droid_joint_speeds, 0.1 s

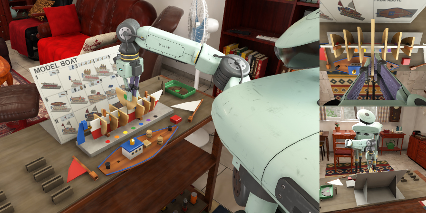R joints 25 111 -78 78 -71 105 34, 754 164 175, 0 0 -100, 41 -91 0, 5. Torso joints 561. Base. Camera -100 396 653, 80 -33 -51, -37 -93 2

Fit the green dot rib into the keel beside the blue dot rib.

[0.01, -0.03, -0.02, 0.04, -0.02, -0.03, 0.02, 1.00, 0.000, 0.000, 0.000, 0.00]
